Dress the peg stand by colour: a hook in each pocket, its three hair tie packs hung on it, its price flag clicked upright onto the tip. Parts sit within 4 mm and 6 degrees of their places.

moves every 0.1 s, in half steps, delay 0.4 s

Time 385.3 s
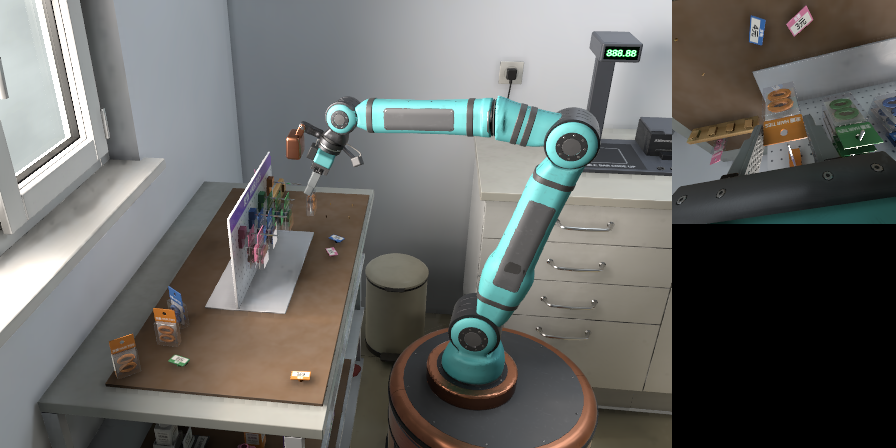C529 R481692655458591507486501401049

R447496508
R439494509
R437496510
R445496508
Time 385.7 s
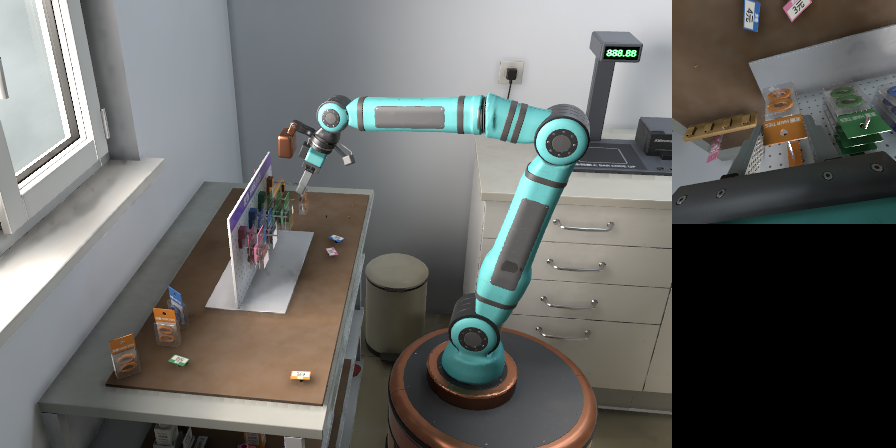C529 R475692656458591506485500401049

R458498506
R472498504
R484500502
hold
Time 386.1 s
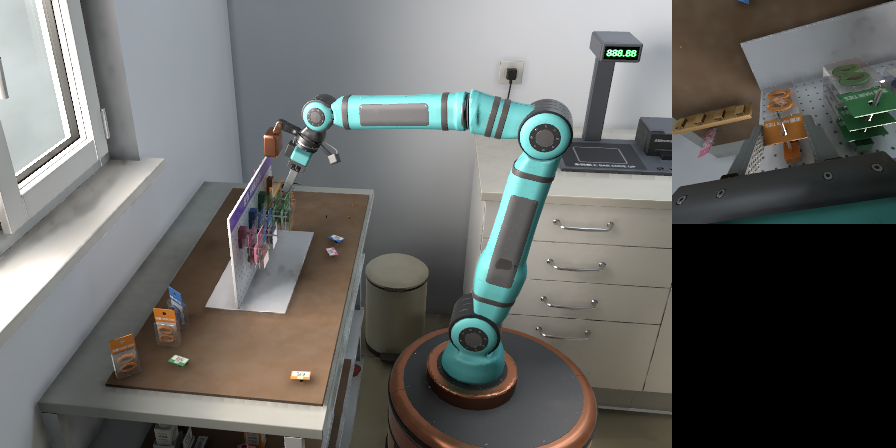C529 R465691658459591506485500401049

hold
hold
R502498498500500500521
hold
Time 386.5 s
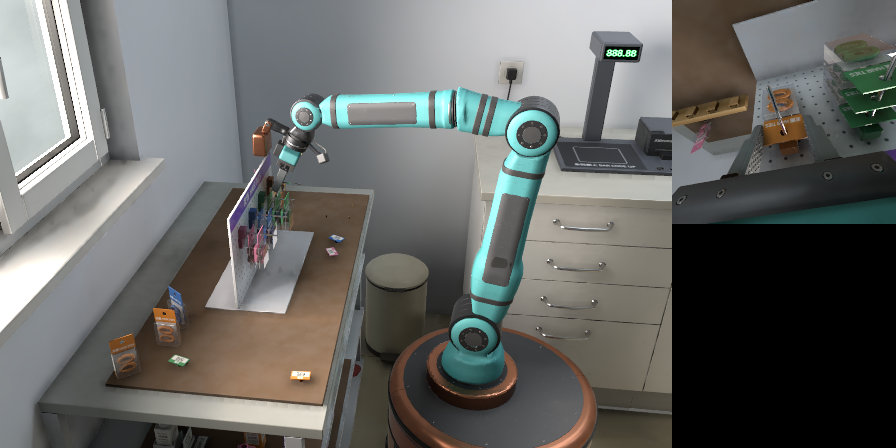C529 R459691659458591506485500401049

hold
hold
hold
hold
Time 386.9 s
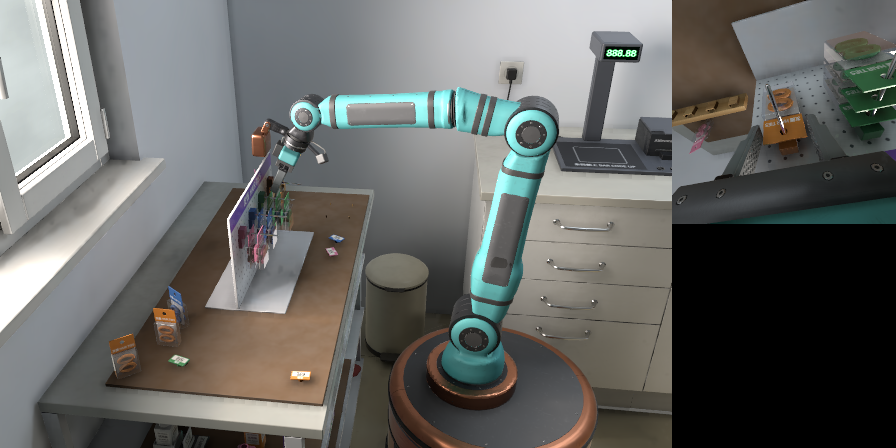C529 R459692659458591506485500401067

R510482498
R518466499
R529442502500498500500
R536428511500496498500
